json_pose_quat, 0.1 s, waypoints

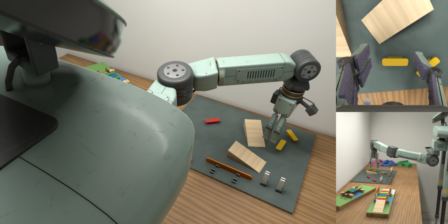R 802 -228 72, 1 8 -100, 99 -15 -1, 71. Base. Camera -31 -273 693, 71 38 -60, 49 -87 2
{"arm": {"position": [0.802, -0.228, 0.072], "rotation": [0.028, -0.758, -0.651, -0.028], "gripper": 0.071}, "base": [0.000, 0.000, 0.000]}

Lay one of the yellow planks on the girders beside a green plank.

{"arm": {"position": [0.802, -0.268, 0.047], "rotation": [0.021, -0.755, -0.654, -0.028]}}
